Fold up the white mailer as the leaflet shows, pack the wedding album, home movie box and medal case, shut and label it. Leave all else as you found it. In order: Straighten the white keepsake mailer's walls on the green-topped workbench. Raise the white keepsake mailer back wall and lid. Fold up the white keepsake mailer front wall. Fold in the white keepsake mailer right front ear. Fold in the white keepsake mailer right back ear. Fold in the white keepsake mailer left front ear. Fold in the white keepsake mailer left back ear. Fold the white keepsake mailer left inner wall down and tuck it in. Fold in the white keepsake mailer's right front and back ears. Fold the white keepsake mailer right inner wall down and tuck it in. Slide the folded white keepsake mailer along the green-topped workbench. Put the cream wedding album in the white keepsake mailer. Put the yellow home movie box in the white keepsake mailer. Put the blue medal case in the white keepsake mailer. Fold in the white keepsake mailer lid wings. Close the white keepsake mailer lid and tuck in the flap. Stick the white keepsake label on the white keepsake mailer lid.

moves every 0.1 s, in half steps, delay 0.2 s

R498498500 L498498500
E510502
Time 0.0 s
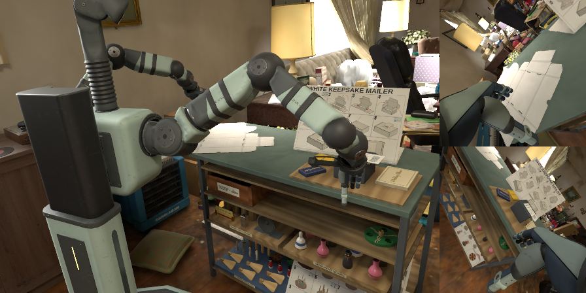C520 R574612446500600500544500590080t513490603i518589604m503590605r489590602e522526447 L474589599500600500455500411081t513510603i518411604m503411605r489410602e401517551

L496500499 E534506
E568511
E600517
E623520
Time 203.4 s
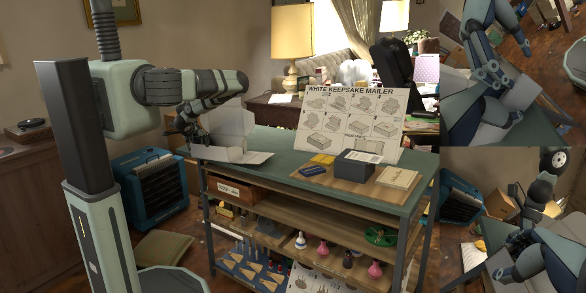C520 R456619599504596529513470595058t513504605i518574605m504576606r489574603e508547532 L464632613499600500425500566009t512472604i518450605m503450603r490449601e393542623

R519544494m498495503
R520544493
R519544494m498493502
hold
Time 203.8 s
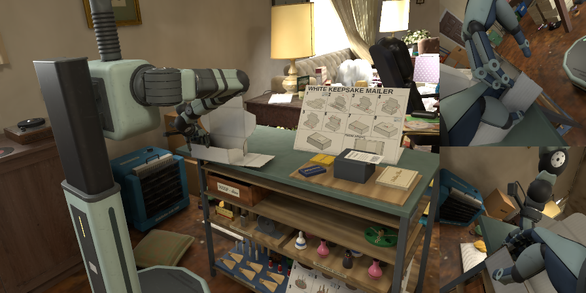C520 R456620598503595530513469594059t513504605i518574605m504577606r490576602e508546531 L464632612499600500425499566010t512473604i518449605m503450603r490448601e393542623

Rr497503500
Rm498491503 Li500497500m500499501r500499500
Rm498490503r496502500 Lt500501500m500498501
R513514499e503522489 Lt500502500m500497501r500498501
R510472502486504502500m498489503r496502500e508510488 Lm500498501
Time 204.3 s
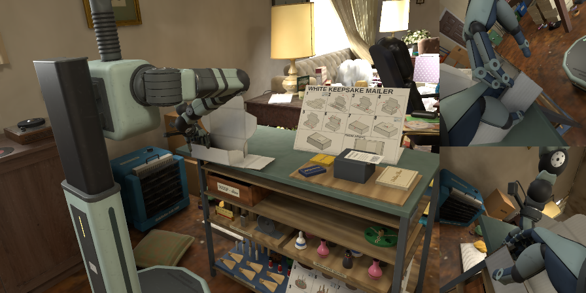C520 R457620598503595531512469594059t513504604i518575605m504578605r491577602e509546531 L464632612499600500425499566011t512473604i518449605m503450603r490448601e393542623

R521442500492510509500m498489502r496502500e523498477 Lt500501501
R536424489503514519500m500500499r498502500e541482456 Lm500499501
R550440474510514523500m501506498r501500500e558480432
R563464468516514526500r502498500e560486411
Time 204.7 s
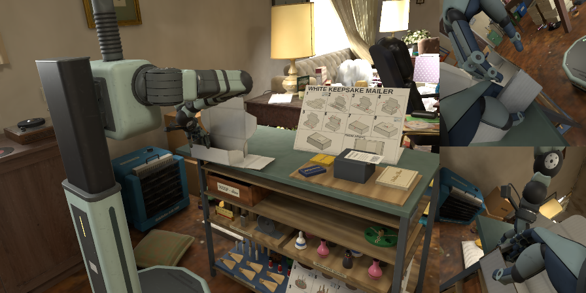C520 R458616598503596527513473595055t513504604i518574605m502569607r488575602e512546528 L464633613499600500425499566015t512474604i518447605m503447605r490446602e393542623

R576484465515516529500m501504499r502498500e555498397 L500500497500500500500
R586490464513518529500e548500392
R590498460504518526500r501499500e537498397
R593502460496518522500e525492411
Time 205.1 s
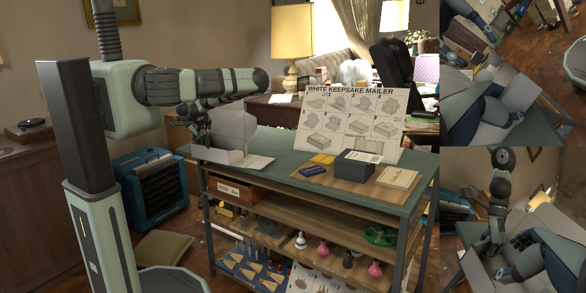C520 R472605593488592537531468590057t513504605i518574605m503574606r489576602e524543510 L464632612500600500426500567016t512475605i518447605m503446605r490446602e392542623

R596506460489516518500 L499498499
R597508461485516516500
R597510461485516516500
R597510461485516516500
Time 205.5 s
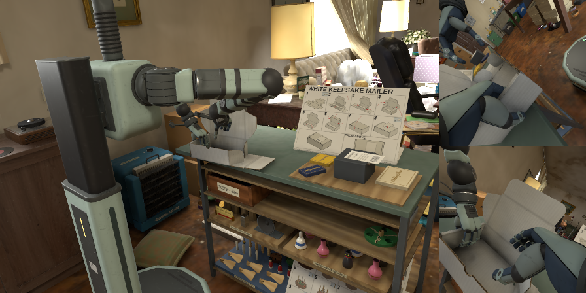C520 R492605584478590538547476585058t513504605i518574605m503575605r490575602e530541490 L464632612500600500426500567016t512475605i518447605m503446605r490446602e392542623

R597508461484514515500
R597508461484514515500e502490463
R572506470488512511500
R531502486494506505500
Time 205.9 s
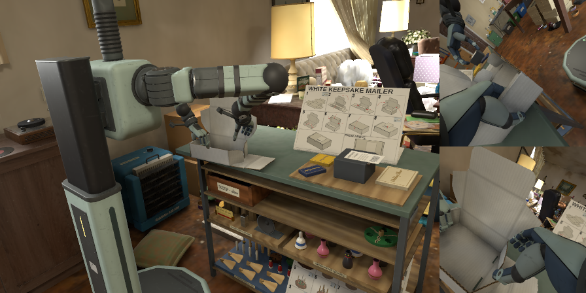C520 R510607577471591531557490581058t513504605i518574605m503575605r490575602e531536479 L464632612500600500426500567016t512475605i518447605m503446605r490446602e392542623

hold
hold
hold
hold
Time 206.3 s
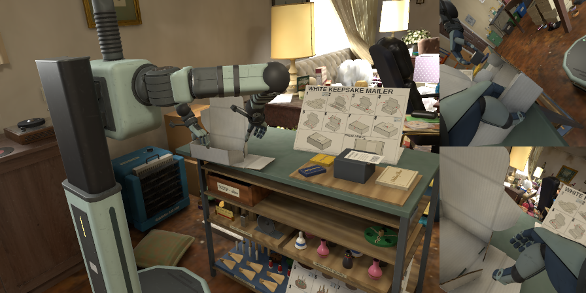C520 R522608572467590527563500578058t513504605i518574605m503575605r490575602e531536475 L464632612500600500426500567016t512475605i518447605m503446605r490446602e392542623

hold
R497500500
hold
R497500500
hold
Lt500499500m500501500r500501500
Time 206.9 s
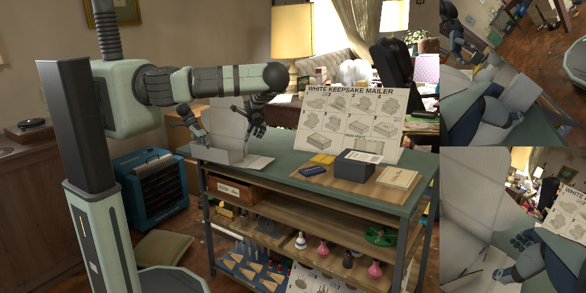C520 R522608572467591527563500578058t513504605i518574605m503575605r490575602e531536476 L464632612500600500426500567016t512475605i518447605m503446605r490446602e392542623

R497528500 Lt500495500i500504500m500504500r500504500
R497572500500498500500 Lt500494500i500505500m500505500r500505500
R484592512 Lt500494500i500505500m500505500r500505500
R463580528501498499500 Lt500497500i500505500m500505500r500505500
R462548529 Lt500497499i500501500m500501500r500506500
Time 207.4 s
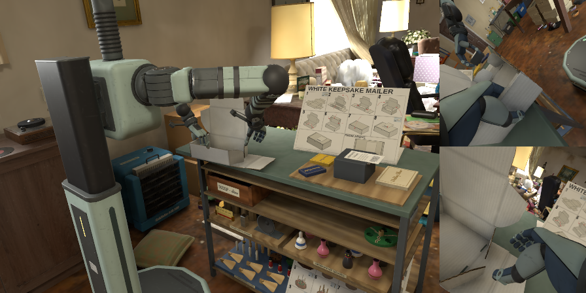C520 R522616572467591526562500578058t513504605i518574605m503575605r490575602e531539478 L464632612500600500426500567009t512471605i518449605m503450605r490449602e392542623

R479520513 Lt502483494i499507497m500503498
R494502503 L497500500t504472487i499514494m500506496r500504498
Lt505466481i499518491m501509495r501507497
hold
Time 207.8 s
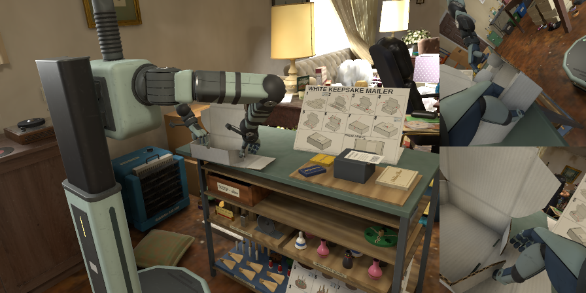C520 R516628577467591526561500579058t513504605i518574605m503575605r490575602e530546486 L464632612500600500426500567006t512470605i518452606m503452606r489454603e392541623

R499498499 Lt504468482i499519491
L499498499m500509496
R500498497 Lt502469483i501521490r500503498
hold
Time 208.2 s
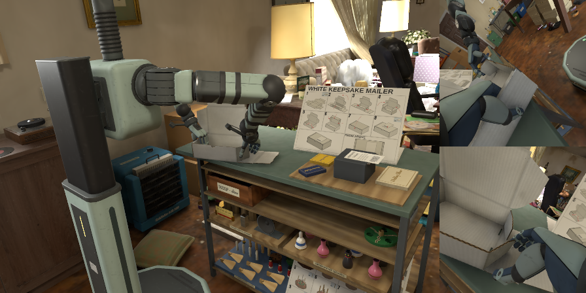C520 R516628577467591526561500579058t513504605i518575605m503575605r490575602e530546486 L464632612500600500426500567003t514467604i515451605m504453605r490457602e392542623

hold
R501498501500498500500
R512498511500492500500 L499498499
R523498523500484500500e497504521
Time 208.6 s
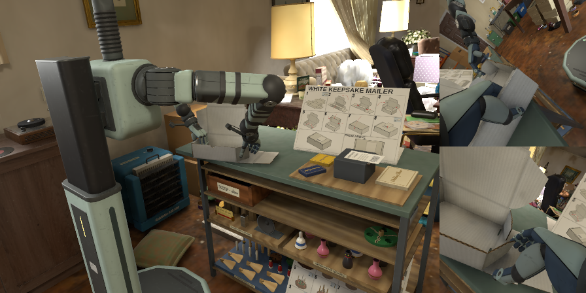C520 R516627577467591526561500579058t513504605i518575605m503575605r490575602e530546486 L464632612500600500426500567003t515468604i518451605m504454605r489457601e392542623

R530498530500480500500e496506528 Lt499469482
R527498530500480500500
R514496531500484500500
R503498530499488499500
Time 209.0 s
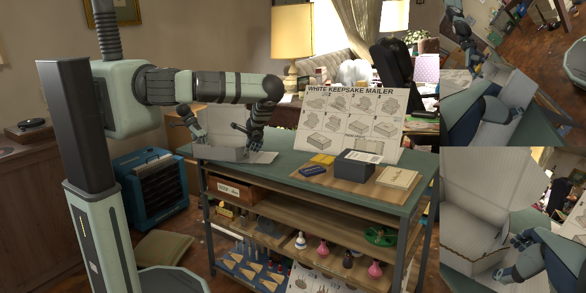C520 R521627581464591523553500585058t513504605i518574605m503575605r490575602e529546489 L464632612500600500426500567003t515468604i518451605m504454605r489457601e392542623

R498498518500492497500
hold
hold
Lt499469483r501503499
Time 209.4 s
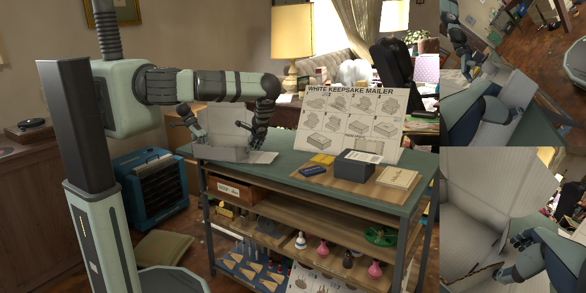C520 R522627587463591519545500589058t513504605i518574605m503575605r490575602e528546496 L464632612500600500426500567003t515468604i518451606m504454605r489457601e392541623

R494498500t500498500i500502500m500502500r500501500
R481500506t500495500i500505500m500505500r500505500
R468500512500502500500t500491500i500508500m500508500r500508500
R461498516t500490500i500510500m500510500r500510500
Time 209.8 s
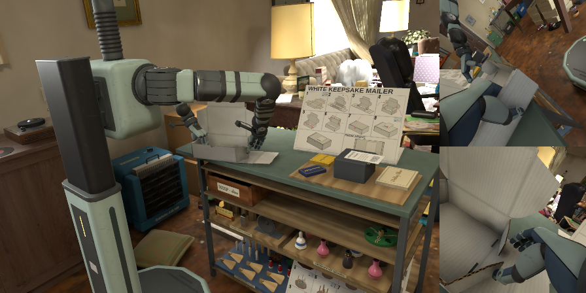C520 R522627587463591519545500589058t513504605i518575605m503575605r490575602e528546496 L464632612500600500426500567003t514468604i518451606m504454605r490457602e392541623

R459498518t500490498i500508499m500511499r500508500 Lt498469483
R459498518t501489496i500511496m500511498r500511498
R462498515t501486493i501514493m500510496r500511496
R470498511501500501500t502487493i502514493
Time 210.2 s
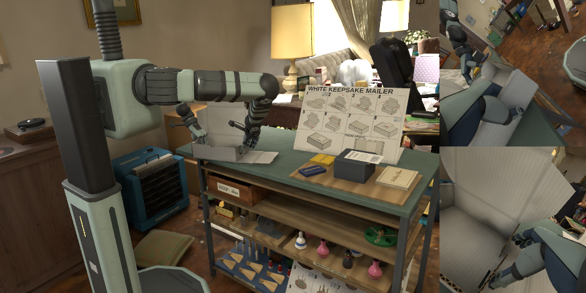C520 R515627591463591519546500589080t512493604i517586605m503587605r489586602e527546499 L464632612500600500426500567003t514468604i518451605m504454605r490457602e392541623

R480498507t503489494i502511494
R486500505i502505497
R487500504t503501501i501499501 Lt497468482m500507496
R487498504t502509504i500492504m500497501 L500498497
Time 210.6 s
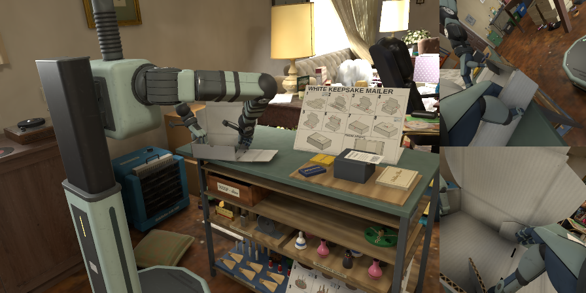C520 R510627593463591520546500589080t510481598i517598599m503596602r489597599e526546502 L464632612500600500425500567003t514468604i518451605m504454605r490457602e392541623

R487498504t502521506i500486505m500493501
R488498505t502527506i500483505m501491502
R490500504t501516503i500491502m501496500
Rt500504501i500500501m501502500
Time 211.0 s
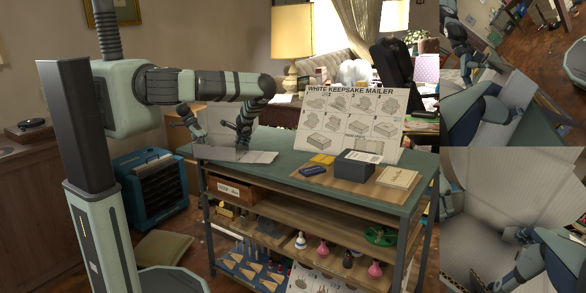C520 R507627594462591520546500589080t512486601i517593601m503594602r489597598e526547503 L464632612500600500425500567003t514468604i518451605m503454605r490457602e392541623

Rt499492499i500506499m500505499
R499498499t500487498i500508498m500506499 Lt496469483m501507497
Rt500487498i500507498m500505499
Rt500489497i500506498m500505499
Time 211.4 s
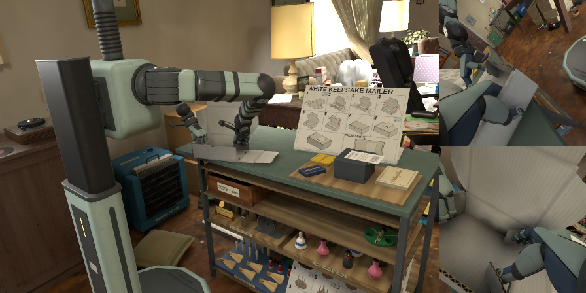C520 R506627595462591520546500589070t513504605i517585604m503589603r489597598e526547504 L464632612500600500425500567003t514468604i518451605m503454605r490457602e392541623

Rt500491497i500504498
Rt500493498
Rt500494498i500502499m500503499
Rt500495498i500502499
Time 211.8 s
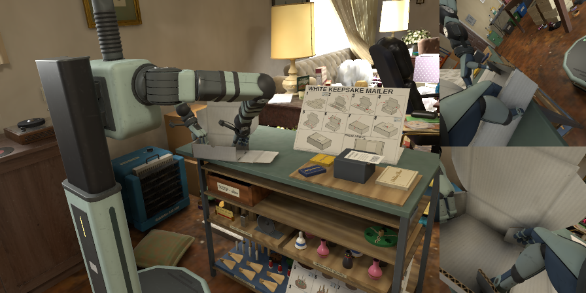C520 R506627595462591520546500589080t512491602i518592602m503593603r489597598e526547504 L464632612500600500425500567003t514468604i518451605m504454605r490457602e392541623

hold
Rm500503499
Rt500497499i500501500
hold
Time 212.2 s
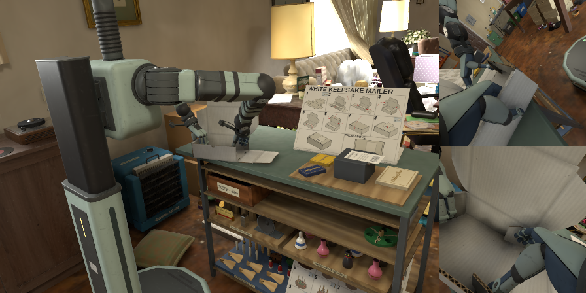C520 R506627595462591520546500589080t513487601i518594601m503594602r489597598e526547504 L464632612500600500425500567003t514468604i518451605m504454605r490457602e392541623

hold
hold
hold
R497498497500502500500 L497498500t495469483
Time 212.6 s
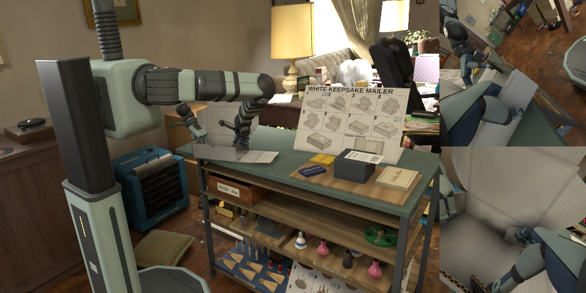C520 R506627595462591520546500589080t513486600i518595601m503594602r489597598e526547504 L464632612500600500425500567003t514468604i518451605m504454605r490457602e392541623

R491498490500508500500 L496498498500508500500
R484498479500514500500 L494498500500514500500
R480500475500516500500t500498499e504512483 L496498498500518500500
R480500475500518500500 L496498498500520500500
R480498475500518500500 L496498498500520500500
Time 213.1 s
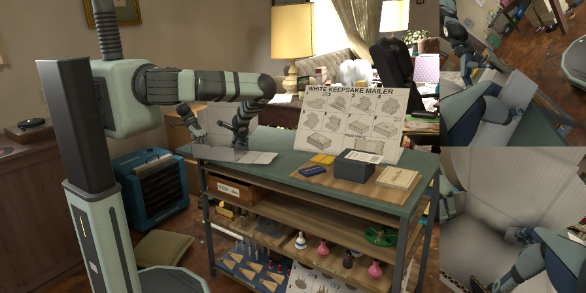C520 R504627593464591522551500586080t512485600i518595601m503595602r489597598e526547503 L464632613500600500429500570003t513468604i518451605m504454605r490457602e393541623

R479498476500518500500 L496498498500518500500
R479500476499516501500 L496500498500518500500
R479500476500516500500 L496498498501518499500
R481500476500518500500 L497498500501518499500
